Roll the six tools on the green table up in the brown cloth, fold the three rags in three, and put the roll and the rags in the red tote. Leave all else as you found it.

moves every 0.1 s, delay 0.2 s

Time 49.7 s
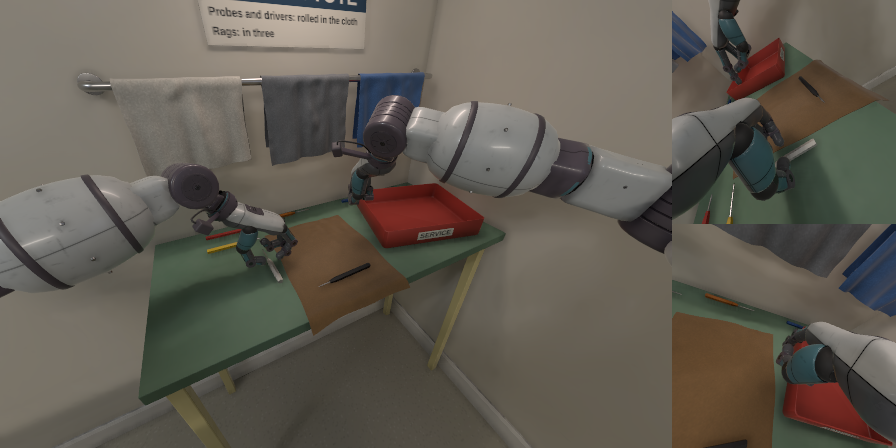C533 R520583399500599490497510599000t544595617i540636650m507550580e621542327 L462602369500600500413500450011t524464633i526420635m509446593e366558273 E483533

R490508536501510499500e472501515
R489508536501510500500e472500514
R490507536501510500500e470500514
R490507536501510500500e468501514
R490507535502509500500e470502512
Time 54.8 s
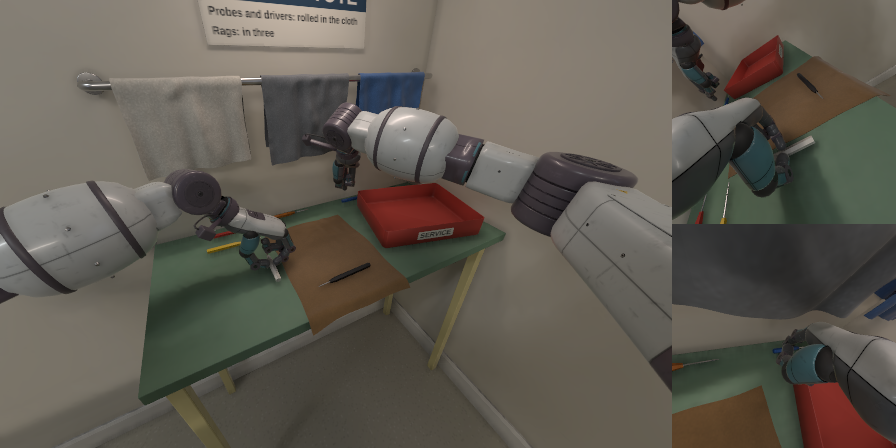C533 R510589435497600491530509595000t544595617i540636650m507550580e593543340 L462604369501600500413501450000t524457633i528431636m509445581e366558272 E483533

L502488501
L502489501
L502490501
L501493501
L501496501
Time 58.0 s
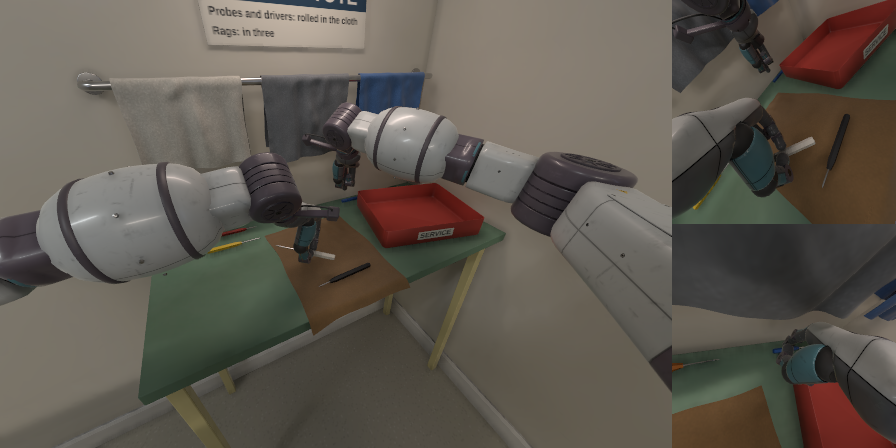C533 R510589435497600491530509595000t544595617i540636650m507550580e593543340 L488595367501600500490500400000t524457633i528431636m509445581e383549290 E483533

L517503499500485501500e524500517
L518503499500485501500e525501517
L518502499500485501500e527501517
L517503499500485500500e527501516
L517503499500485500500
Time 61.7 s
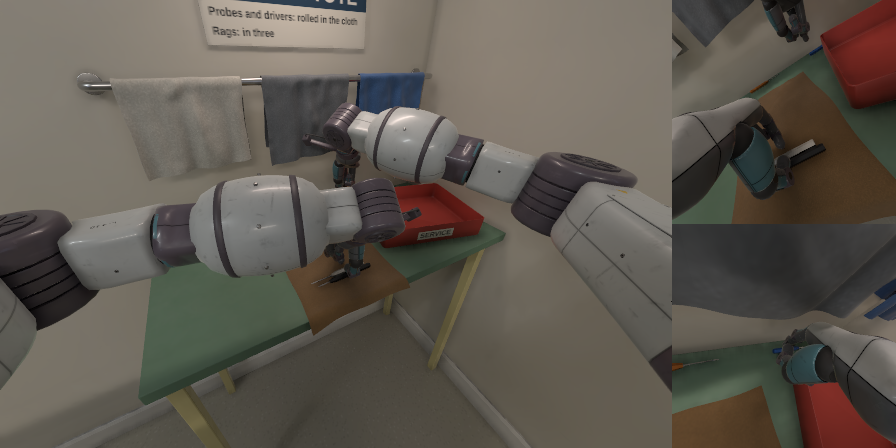C533 R510589435497600491530509595000t544595617i540636650m507550580e593543340 L506604364500600500553500415007t524462633i527424636m509445583e411549306 E483533

Lm500500503
Lm500500502
hold
Lm500500501
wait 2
L500498500
L500495500
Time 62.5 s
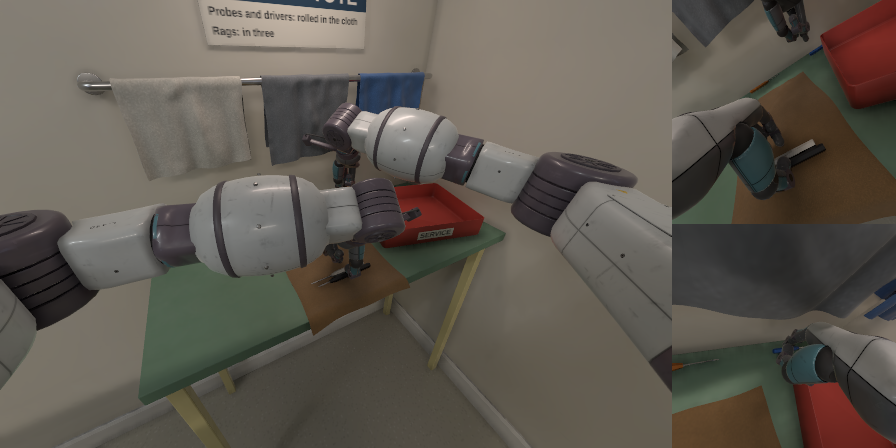C533 R510589435497600491530509595000t544595617i540636650m507550580e593543340 L506604364500600500553500415010t524463633i526421636m509446593e411549306 E483533

L500491500
L498488500
L493486501
L486486503
L476488506500501500500e481490492
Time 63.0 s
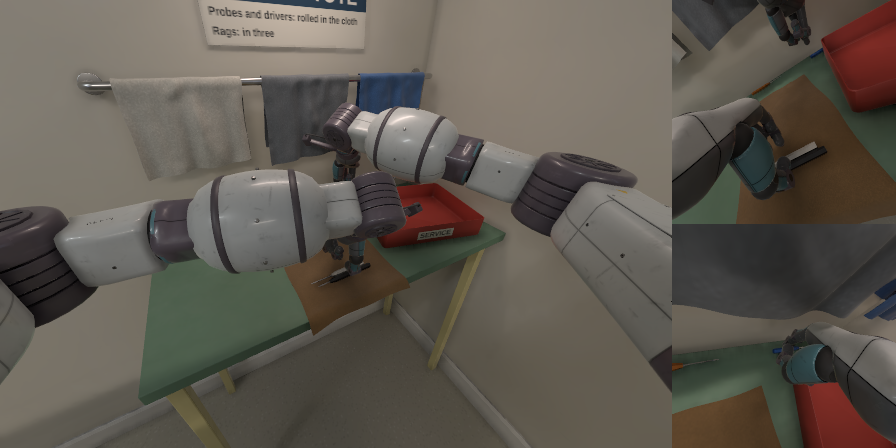C533 R510589435497600491530509595000t544595617i540636650m507550580e593543340 L505600364500600500553500415010t524463633i526421636m509446593e410548306 E483533

L468490508501502501500e474490488
L460492510501502501500e468492484
L456493511501502501500e466494481
L454494512501502500500e465495479
L454493512501502500500e466495478
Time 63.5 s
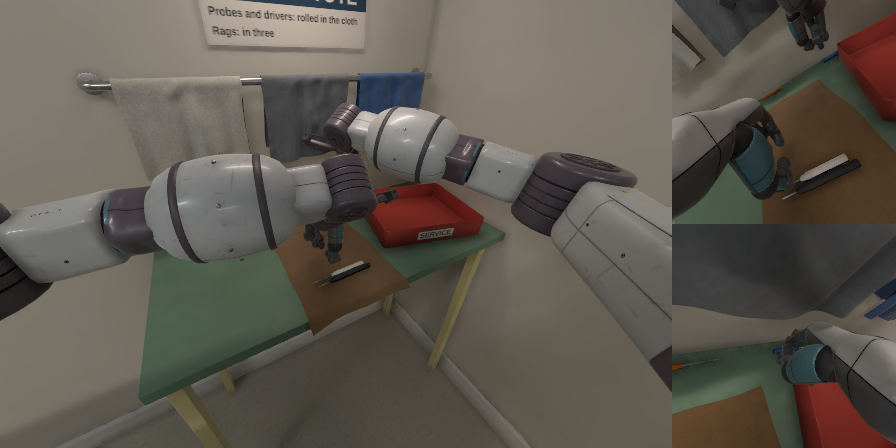C533 R510589435497600491530509595000t544595617i540636650m507550580e593543340 L490594368499600501551502414010t524463633i526421636m509446593e396543299 E483533

L453494511501502501500e468496478
L454494511502502501500e469496477
L455495512502502501500e472498478
L455496513e474499478
L456499514501501501500e478500480
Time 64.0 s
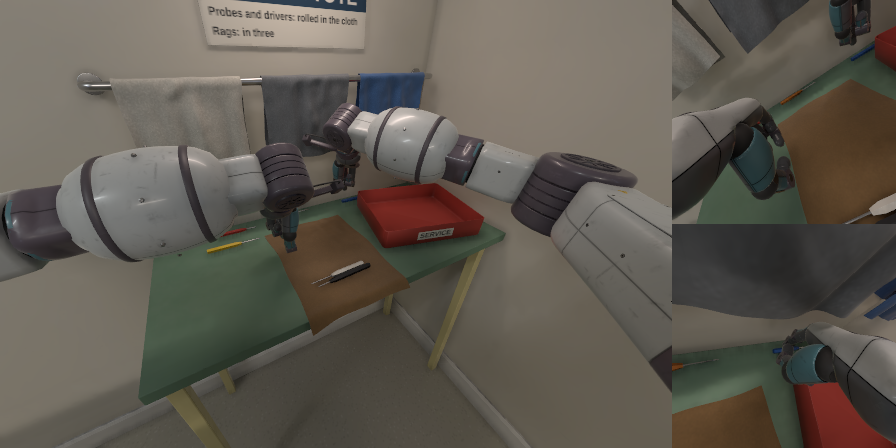C533 R510589435497600491530509595000t544595617i540636650m507550580e593543340 L466591374498600504548504412010t524463633i526421636m509446593e380541288 E483533

L458502514501502500500e479501480
L459505514501502500500e482503482
L460506515e484503484
L461506516501501500500e486503485
L462507515501501501500e488504487
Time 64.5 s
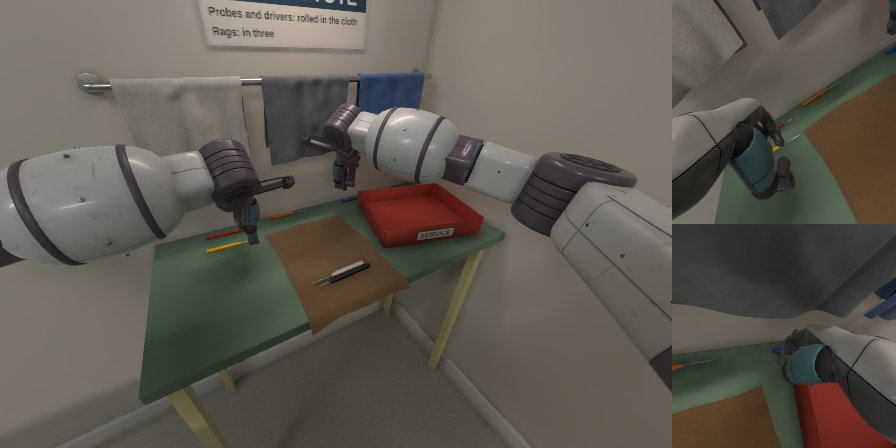C533 R510589435497600491530509595000t544595617i540636650m507550580e593543340 L444592382498600505545505411010t524463633i526421636m509446593e369542278 E483533

L467507513501501501500e490504488
L474510510501501500500e492505490
L483511507
L490513503
L495512502
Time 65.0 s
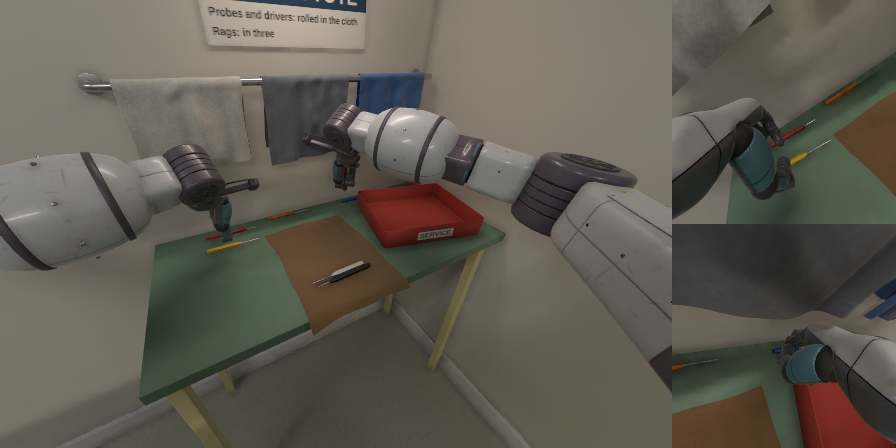C533 R510589435497600491530509595000t544595617i540636650m507550580e593543340 L428595388497600506544506410010t524463633i526421636m509446593e365543274 E483533

L498510501
L500508500
L501506499
hold
hold
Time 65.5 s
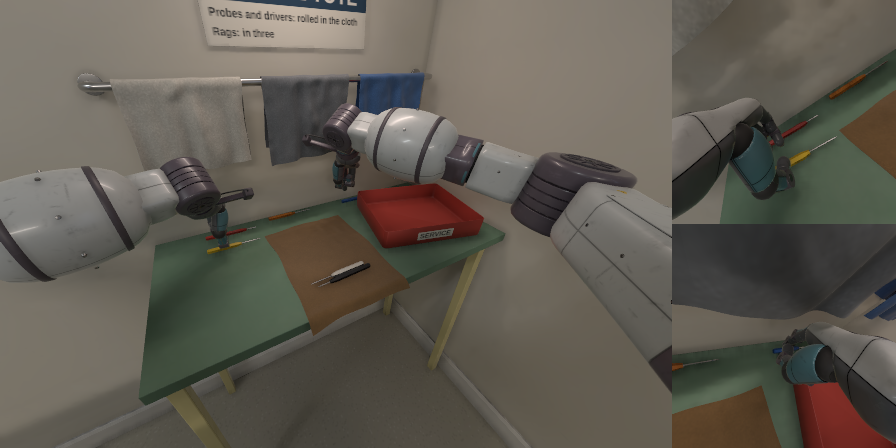C533 R510590435497600491530509595000t544595617i540636650m507550580e593543340 L425601389497600506544507410010t524463633i526421636m509446593e365547273 E483533

hold
L500501500
L500502500
L501504500499500500500
L501506499
L501507499
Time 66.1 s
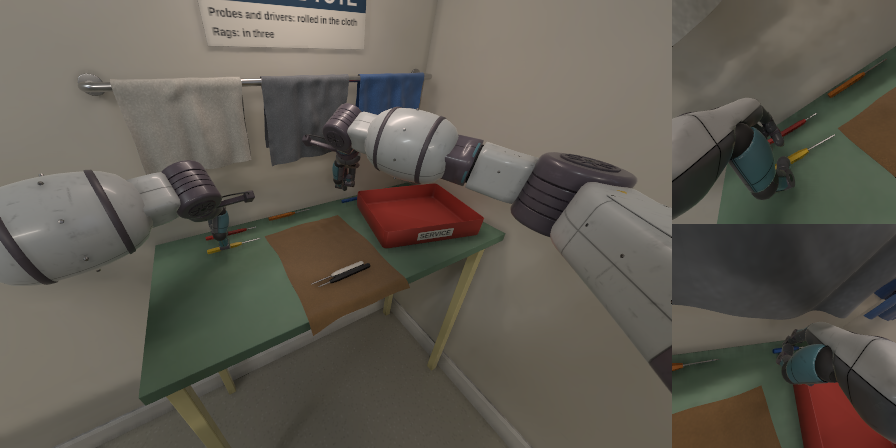C533 R510590435497600491530509595000t544595617i540636650m507550580e593543340 L425602389497600506544507410010t524463633i526421636m509446593e365547273 E483533

L501508499
L501507500
L500507500499500499500
L500506500
L500505500500500500500
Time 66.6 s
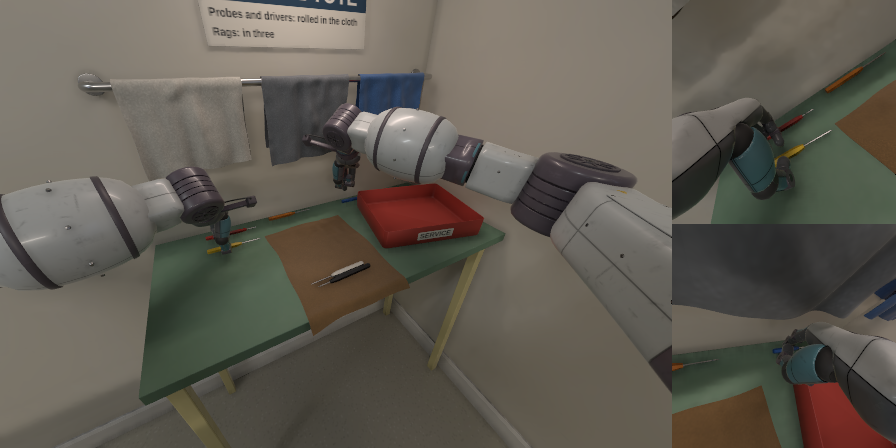C533 R510590435497600491530509595000t544595617i540636650m507550580e593543340 L426606389497600505544506410010t524463633i526421636m509446593e365549273 E483533

L500503500
L500502500e499497500
hold
hold
L500499500
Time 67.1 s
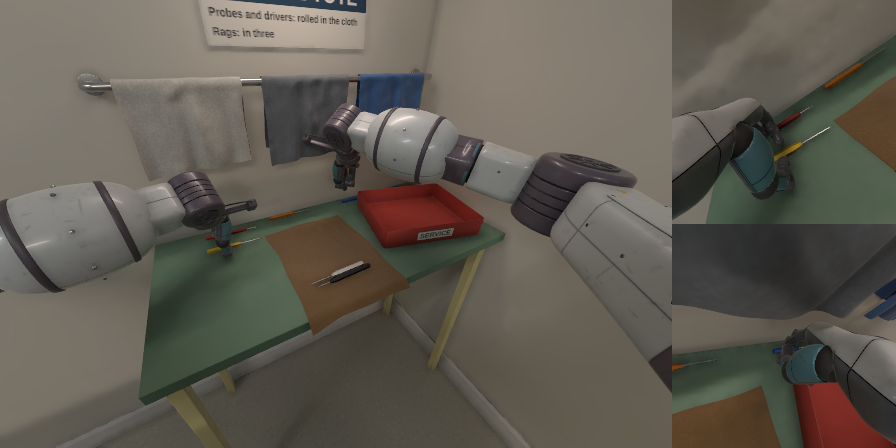C533 R510589435497600491530509595000t544595617i540636650m507550580e593543340 L426608389498600505544505410010t524463633i526421636m509446593e365549273 E483533

hold
Lt500498500i500503500
Lt500495500i500506500
hold
Li501506500
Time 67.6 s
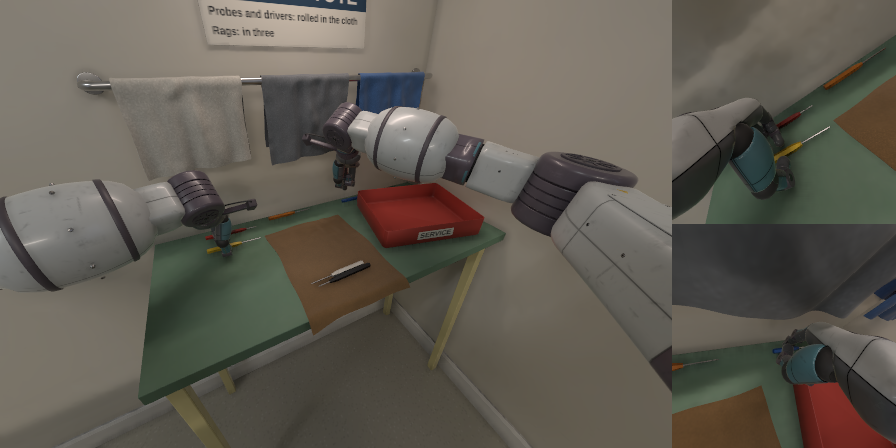C533 R510589435497600491530509595000t544595617i540636650m507550580e593543340 L426607389498600505544505410006t524461633i526424636m509446593e365549273 E483533

Lt500497500i501506500
Li501506500
Lt500496500i501506500
Lt500499499i500502498
Lt500497498i500503497m500500496
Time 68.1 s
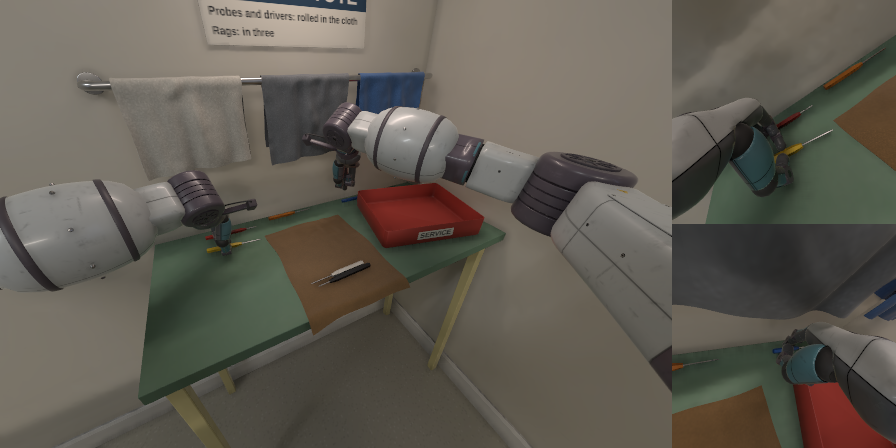C533 R510589435497600491530509595000t544595617i540636650m507550580e593543340 L426607389498600505544505410000t524458634i528431637m509446593e365549273 E483533

hold
Lt501495498i501505498m500500496
Lm500500496
hold
Lm500500496
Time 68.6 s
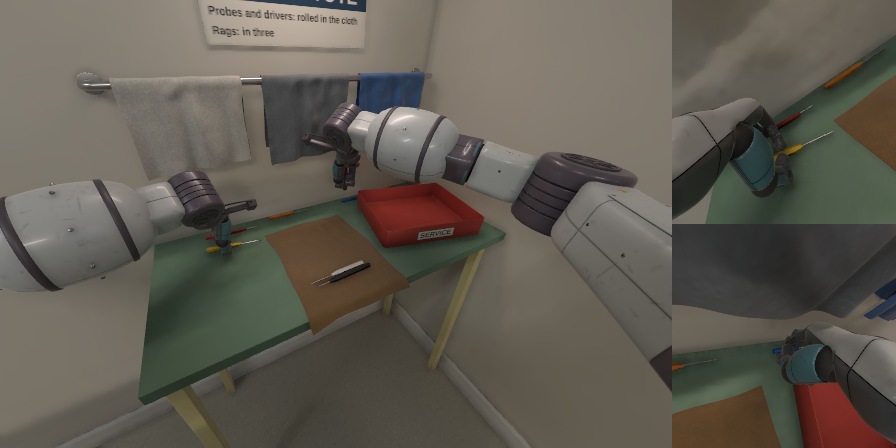C533 R510589435497600491530509595000t544595617i540636650m507550580e593543340 L426607389498600505544505410000t524458633i527431636m509446587e365549273 E483533

hold
Lm500500496
L500499500
L500498500
L500497500
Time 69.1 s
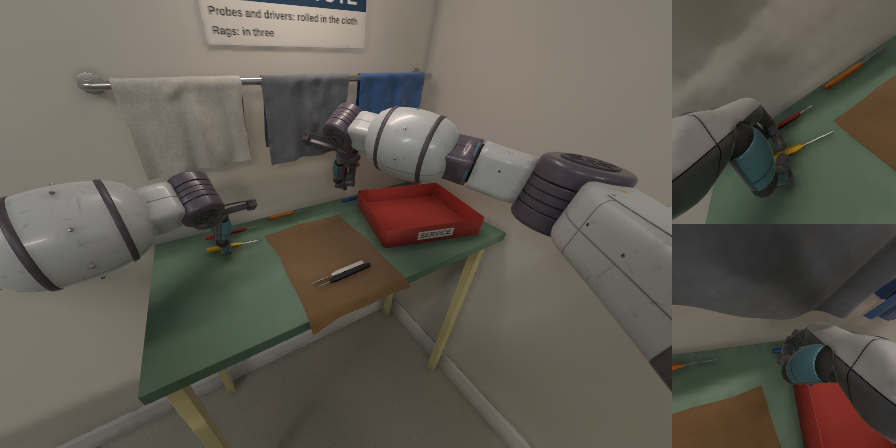C533 R510589435497600491530509595000t544595617i540636650m507550580e593543340 L426607389498600505544505410000t524458634i527431636m509445582e365548273 E483533

L500495500
L500493500
L501492499
L502490499
L504489498
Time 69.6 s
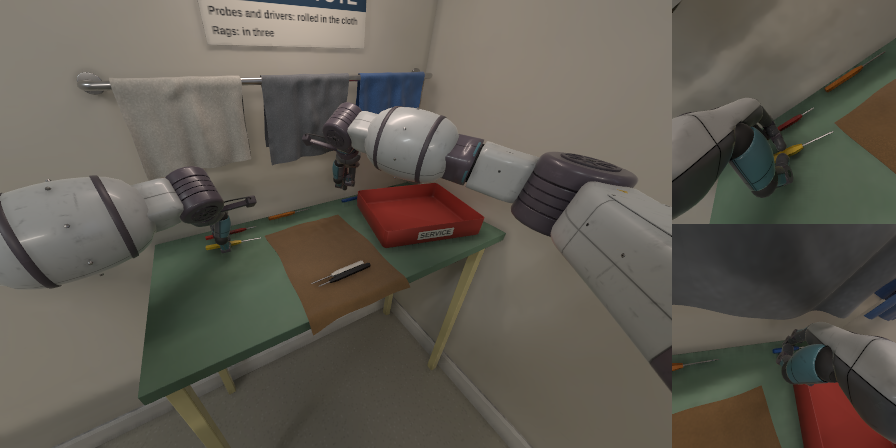C533 R510589435497600491530509595000t544595617i540636650m507550580e593543340 L426605389498600505544505410000t524458634i527431636m509446581e365548273 E483533

L506487497
L507486496
L506487497
L505490497
L504494498e501493501
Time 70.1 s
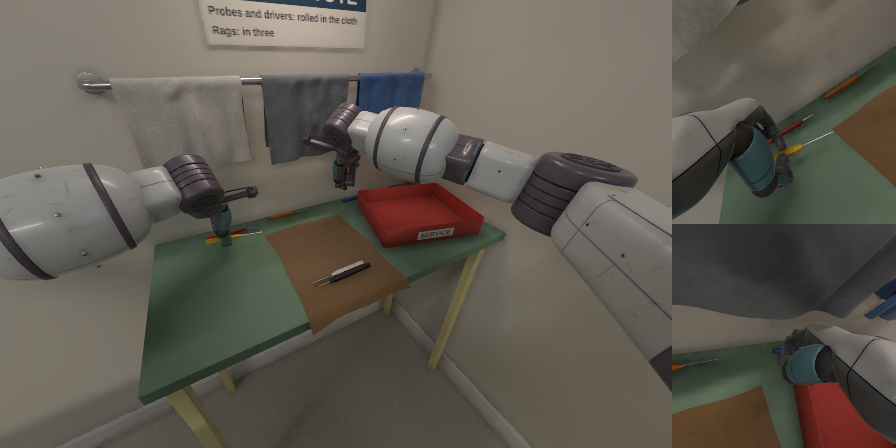C533 R510589435497600491530509595000t544595617i540636650m507550580e593543340 L429598387498600505544506410000t524458634i527431636m509446581e365545273 E483533

L502496499
L501498500
hold
hold
hold
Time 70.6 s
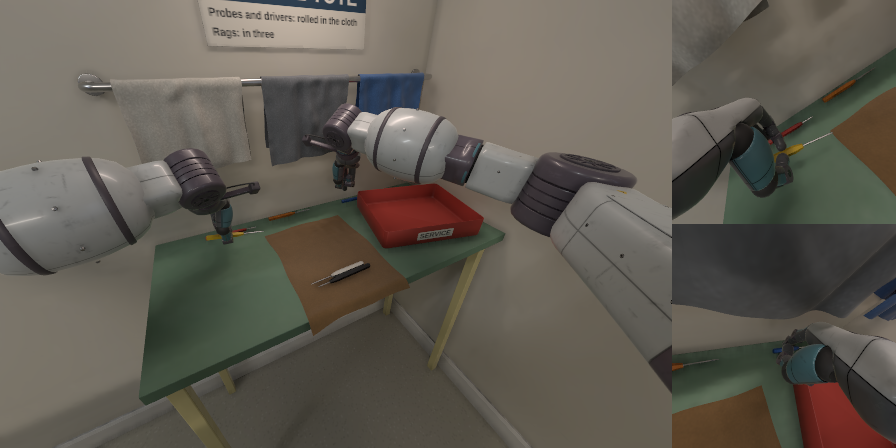C533 R510590435497600491530509595000t544595617i540636650m507550580e593543341 L430597387498600505544505410000t524457633i527432636m509446581e365544274 E483533

hold
L504499499
L509499497
L517500495
L524500493499499500500
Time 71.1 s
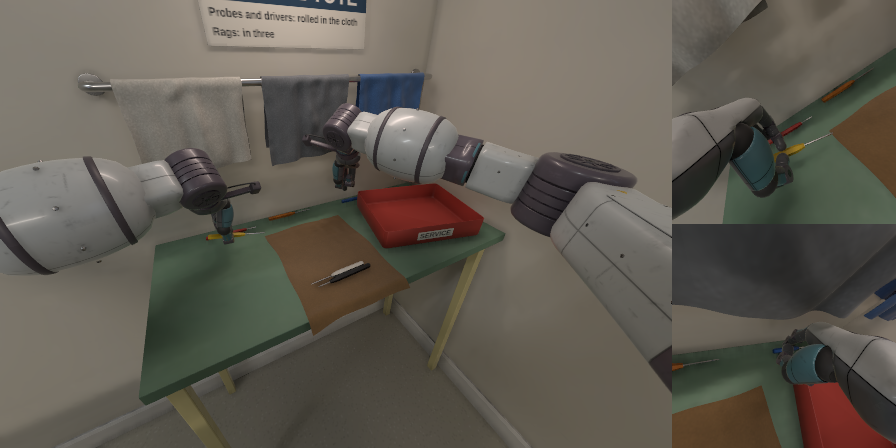C533 R510590435497600491530509595000t544595617i540636650m507550580e593543340 L432596386498600505544505410000t524457633i527432636m509446581e366544274 E483533

L532499492
L536498491499499499500e514497515
L537499490499499499500e515497516
L536499489e517498517
L537500489499499500500e519500518
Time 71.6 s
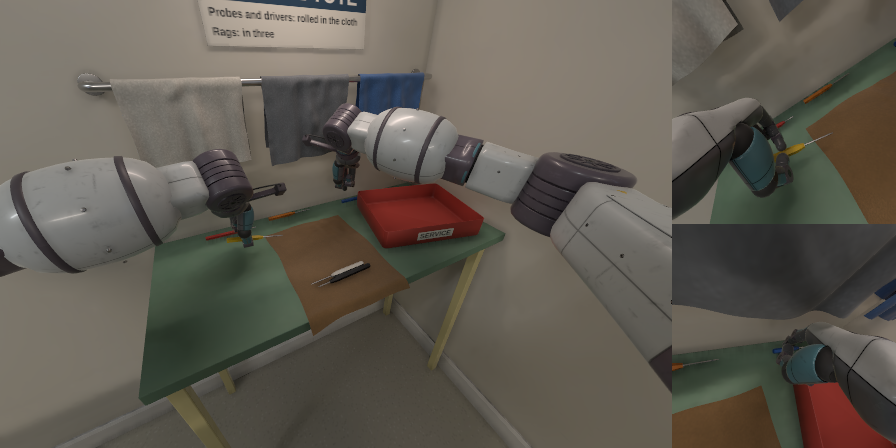C533 R510589435497600491530509595000t544595617i540636650m507550580e593543340 L447596382499600504545504411000t524457633i527432636m509446581e372544281 E483533

L537499490499498500500e520499518
L538499490e519500517
L537499490499499499500e520500517
L537499490498499499500e521500517
L537499490e524500518
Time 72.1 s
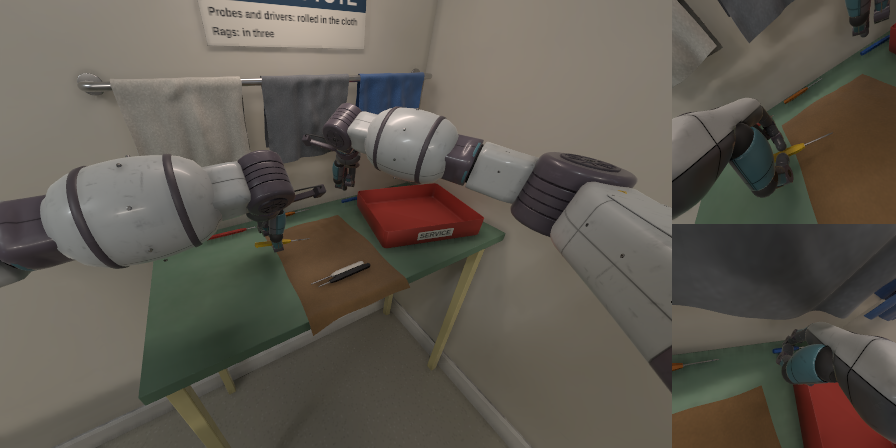C533 R510589435497600491530509595000t544595617i540636650m507550580e593543340 L467595376499600503547503412000t524457633i527432636m509446581e382543289 E483533

L537499490499499500500e524500517
L537499489499499500500e525500517
L536500490499499500500e525501516
L534501490499499500500e525502515
L530502492499499499500e521502512
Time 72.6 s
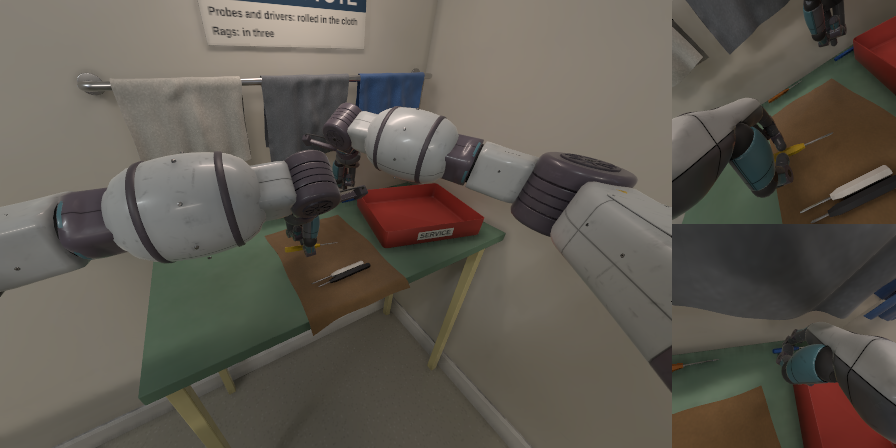C533 R510589435497600491530509595000t544595617i540636650m507550580e593543340 L486595370499600501549501413000t524457633i527432636m509446581e394544298 E483533

L527503493e518503510
L522505495e517503509
L517506496
L512506497
L509505498
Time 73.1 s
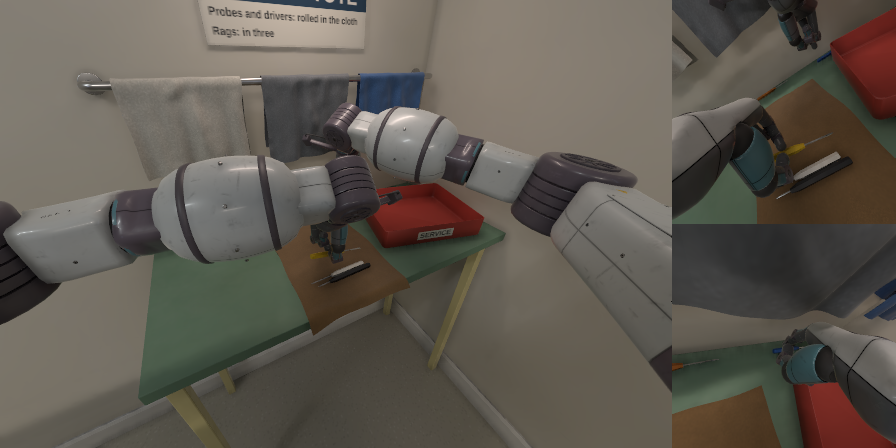C533 R510589435497600491530509595000t544595617i540636650m507550580e593543340 L499597367500600500550500413000t524457633i527432636m509446581e404545303 E483533

hold
L503501499
hold
hold
hold
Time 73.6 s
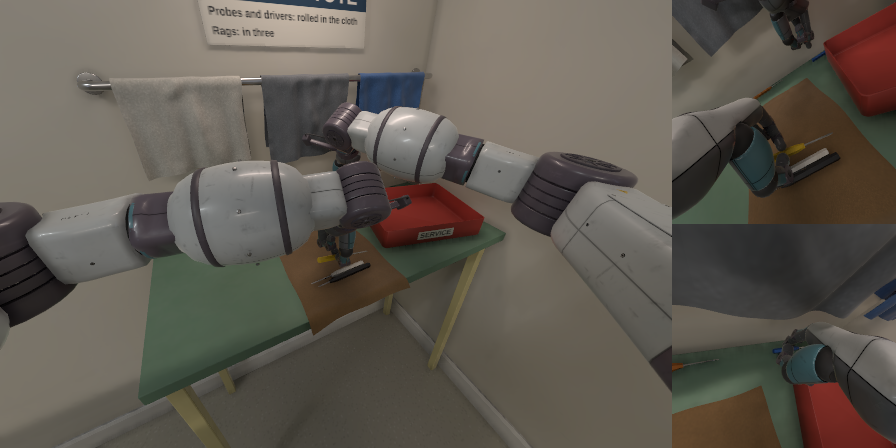C533 R510589435497600491530509595000t544595617i540636650m507550580e593543340 L501598366500600500550500413000t524457633i527432636m509446581e406546304 E483533

L499501500
L499502500501500499500
L499504500502500497500
L499506499502500496500
L498507498503500495500
L498507498503500495500
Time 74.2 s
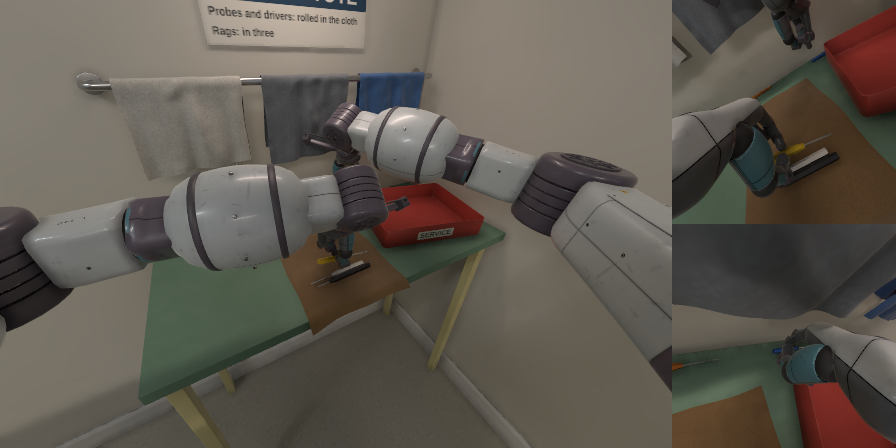C533 R510589435497600491530509595000t544595617i540636650m507550580e593543340 L501600366504600502550500413000t524457633i527432636m509446581e404548303 E483533

L498507499503500495500
L498507499503500495500
L499506499502500496500
L499504500
L500502500501500499500e498499499
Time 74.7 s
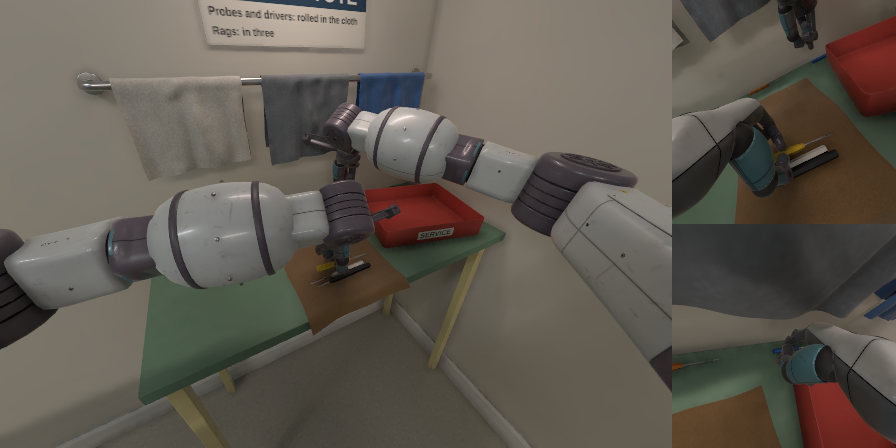C533 R510589435497600491530509595000t544595617i540636650m507550580e593543340 L500603365512599507550500413000t524457633i527432636m509446581e399553300 E483533

hold
hold
Lt500497499i500503498m500499500
Lt500499499i500501499m500499500
Lt500501500i500499500m500501500
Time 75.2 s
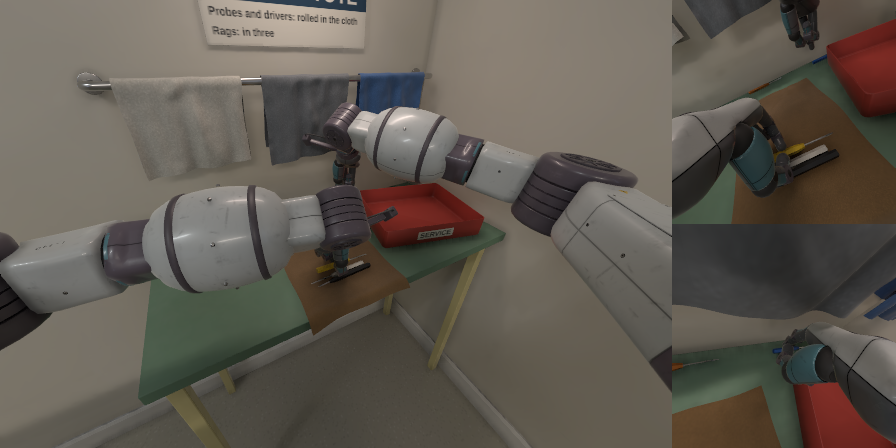C533 R510589435497600491530509595000t544595617i540636650m507550580e593543340 L500604366513599508550500413000t524457634i527432636m509445581e398553300 E483533

Lm500501500
Lt500501500i500499500
Lt500502500i500499500
Lt500504500i500497500
Lt500506500i499492500m500500503
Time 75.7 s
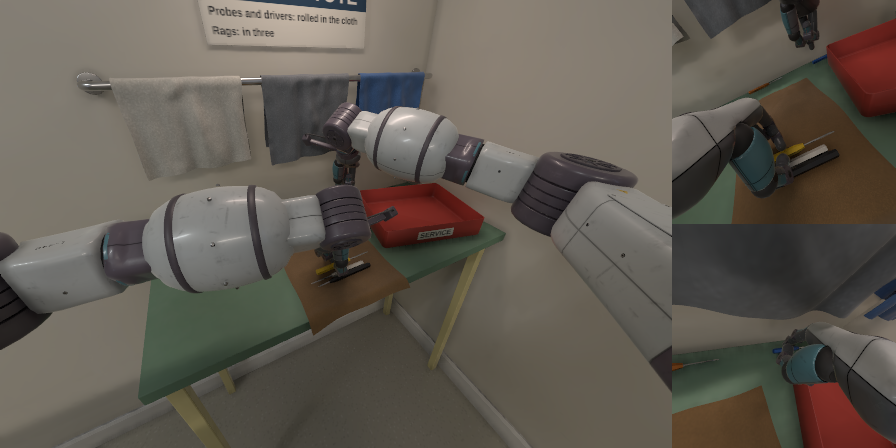C533 R510589435497600491530509595000t544595617i540636650m507550580e593543340 L500604366513599508550500413001t524459633i527430636m509446581e398553300 E483533

Lt500506500i499491499m500500507
Lt500503500m500500508
Lt501500500m500500507
Lt500498500
Lm500500503
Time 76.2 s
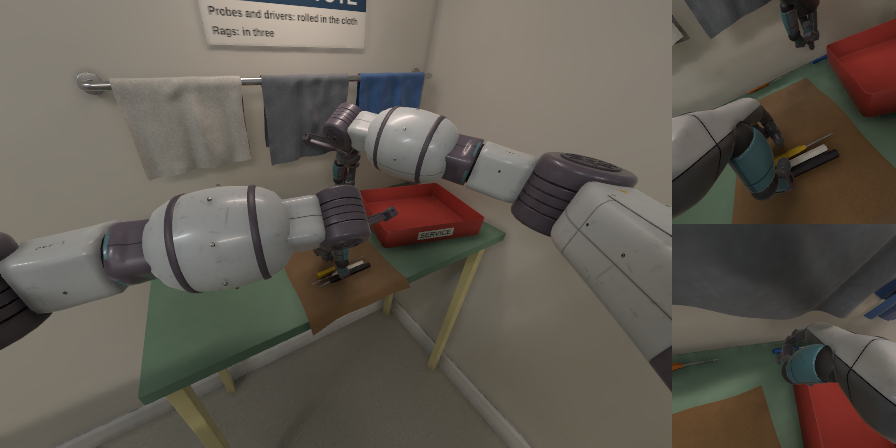C533 R510589435497600491530509595000t544595617i540636650m507550580e593543340 L500604366513599508550500413011t524465633i526421635m509446589e398553300 E483533

hold
hold
L500498500
L500495500
L500491500
L498487499
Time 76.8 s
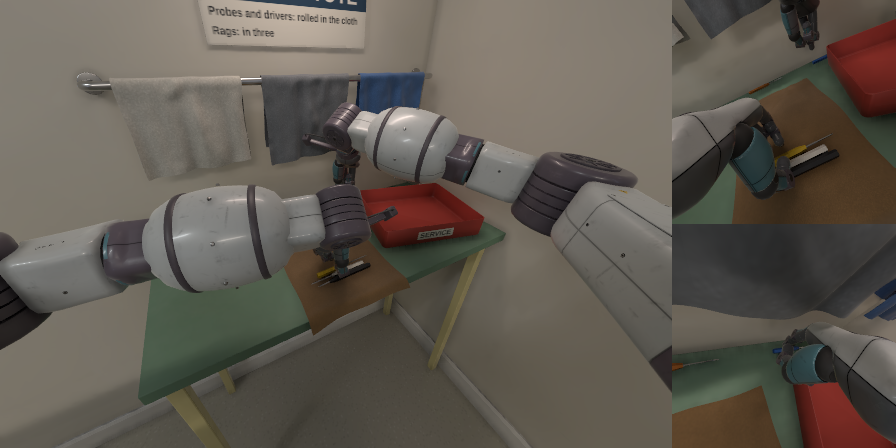C533 R510589435497600491530509595000t544595617i540636650m507550580e593543340 L500603365513599508550500413009t524463633i526420635m509446593e398553300 E483533

L493485497
L486485495
L475488491499500501500e479489488
L466490487498500502500e472489483
L458491484498500502500e466491477
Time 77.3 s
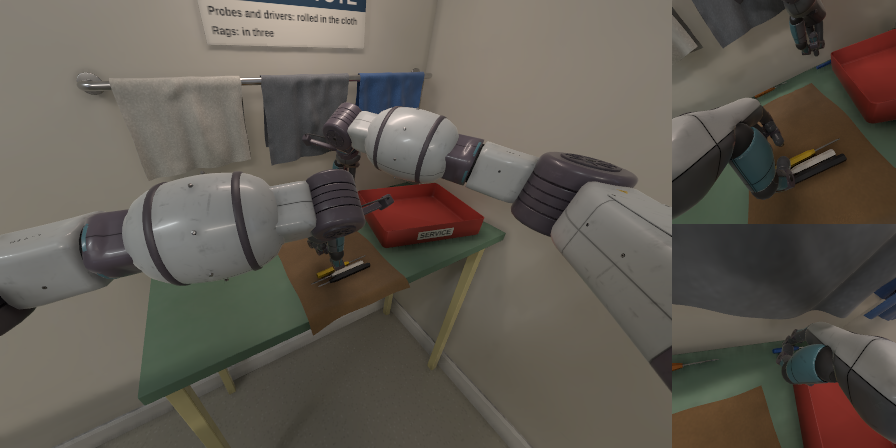C533 R510589435497600491530509595000t544595617i540636650m507550580e593543340 L495596363512599507550500413009t524463633i526420635m509446593e393549297 E483533

L453492482498501502500e462493472
L451492482499501502500e462492469
L451493482498501503500e464493468
L452493482e464493465
L452493482498500502500e465493463
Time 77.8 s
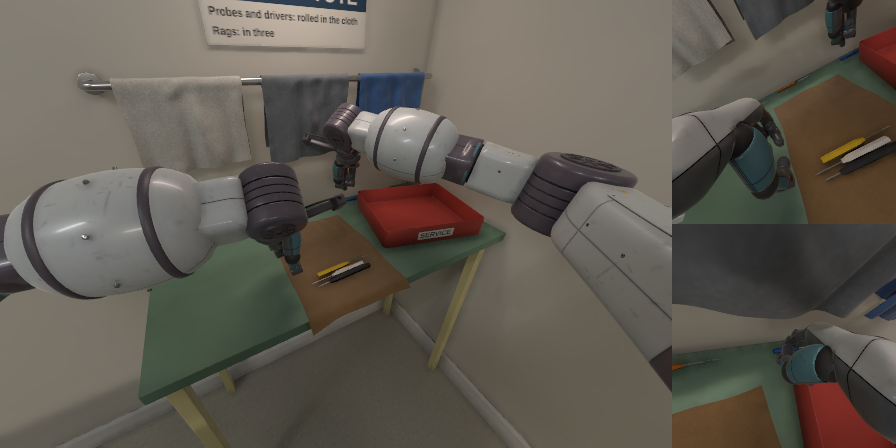C533 R510589435497600491530509595000t544595617i540636650m507550580e593543340 L471592354508600505548501413009t524463633i526420635m509446593e374545282 E483533

L452492482498500503500e466493462
L451492482498501503500e469493460
L451493482498501503500e470493458
L452493482e473493457
L453493482498500502500e476495458
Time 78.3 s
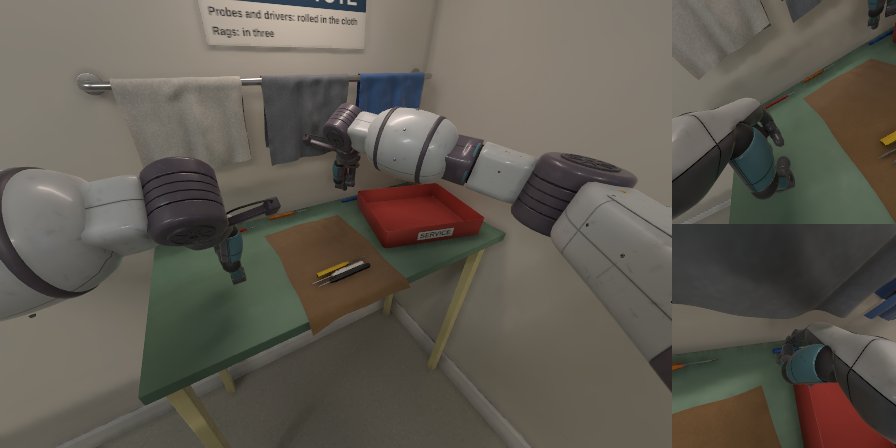C533 R510589435497600491530509595000t544595617i540636650m507550580e593543340 L445588345504600503547500412009t524463633i526420635m509446593e356542262 E483533

L455493482498501503500e478495458
L462494486e483496464
L471496489499500502500e487497472
L481497493
L490498496
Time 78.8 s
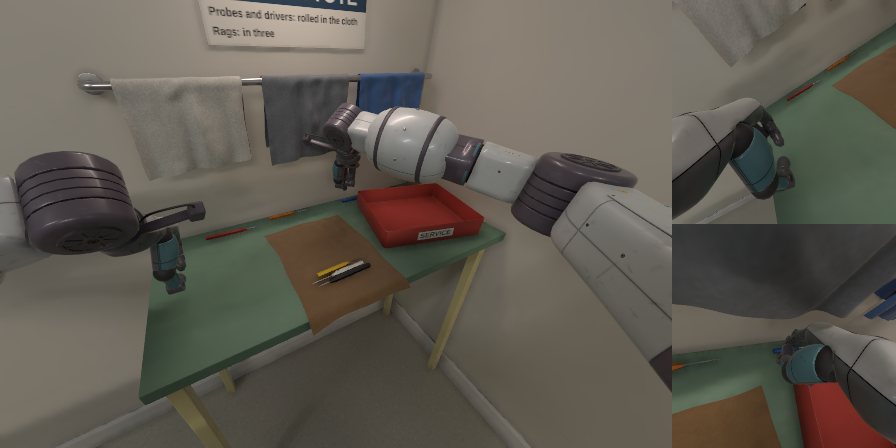C533 R510589435497600491530509595000t544595617i540636650m507550580e593543341 L424585337501600501547500412009t524463633i526420635m509446593e346540242 E483533

hold
hold
hold
R500502501
R501503502
R502506503
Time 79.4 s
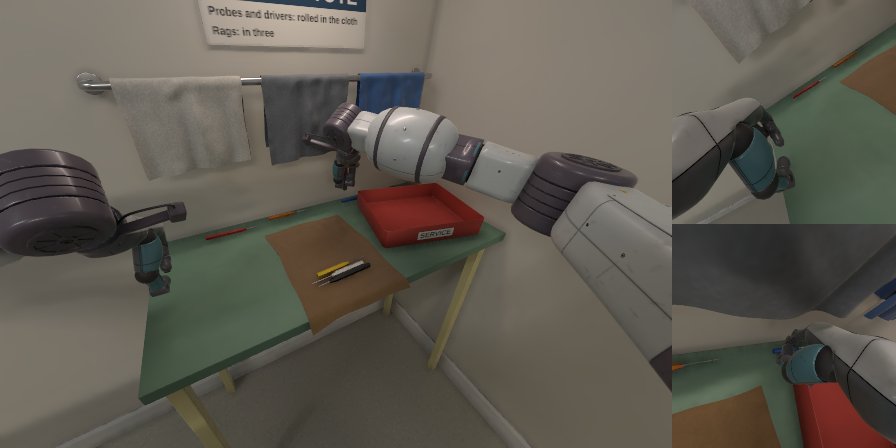C533 R510589435497600491530509595000t544595617i540636650m507550580e593543340 L422584336500600500547500412009t524463633i526420635m509446593e345539239 E483533

R503508504
R503510506
R503511507
R502512506
R502511504
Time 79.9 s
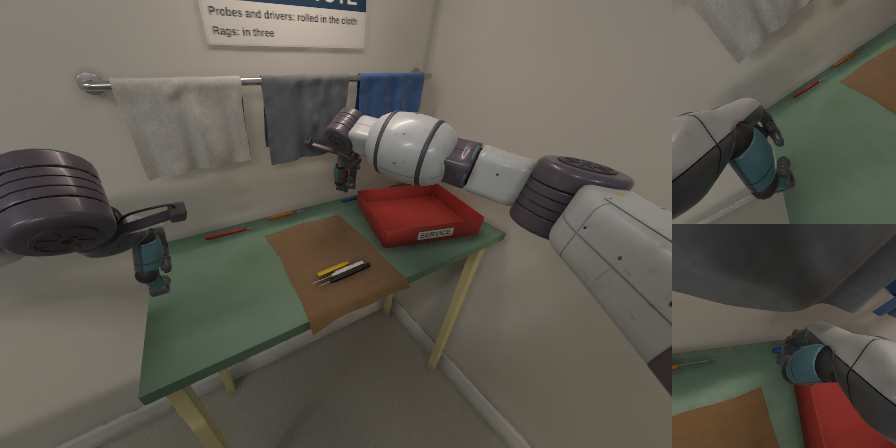C533 R511593437497600491530509595000t544595617i540636650m507550580e592545341 L422584336500600500547500412009t524463633i526420635m509446593e345539239 E483533

R502509503
R502507502
R501507501
R500506501
R500506500
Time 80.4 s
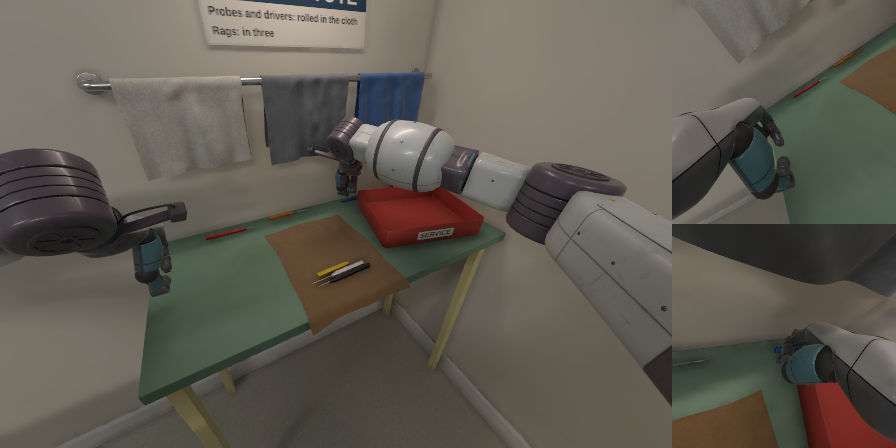C533 R512598439497600491530509595000t544595617i540636650m507550580e592548340 L422584336500600500547500412009t524463633i526420635m509446593e345539239 E483533

R500505500
R500504500
R500503500e500497500
hold
R500503500
